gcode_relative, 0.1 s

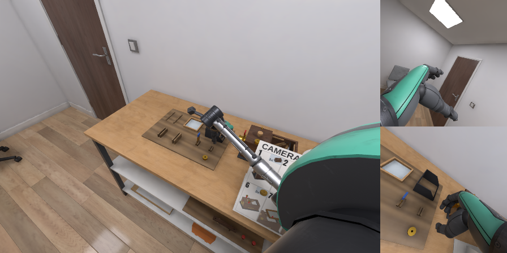R 465 -412 137, -2 -1 -100, 39 -92 0, 35, tips 14 22 124, 24 72 125, 6 72 125, -10 40 66, -21 39 59. L 381 460 681, 69 -71 -15, -69 -58 -44, 96, tips 15 12 123, 21 -106 124, 4 -106 125, -13 -107 122, -28 -104 102. Base. Head -30 41. Camera 76 -42 668, 65 -37 -66, -50 -87 0

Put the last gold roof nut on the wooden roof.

T1 G91 G1 X1.6 Y9.4 Z-9.7 A0.1 B0.0 C3.8 S34.9
